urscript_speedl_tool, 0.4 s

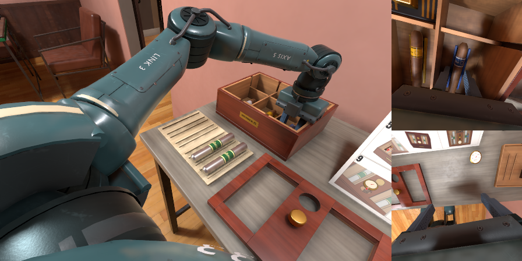R 389 168 -91, 1 100 1, 71 0 -71, 110. L 280 368 410, 0 100 1, 60 0 -80, 34. Base. Head 45 42. Camera 401, 0 67 74, 100 0 0

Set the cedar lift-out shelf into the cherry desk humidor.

speedl(in_tool([0.000, 0.000, 0.000, 0.00, 0.00, 0.00]), a=5) # right
rq_move(0) # right
speedl(in_tool([0.001, 0.000, -0.023, 0.00, 0.00, 0.00]), a=5) # left
rq_move(168) # left
set_base([0.000, 0.000, 0.000])
set_head([0.00, 0.00])
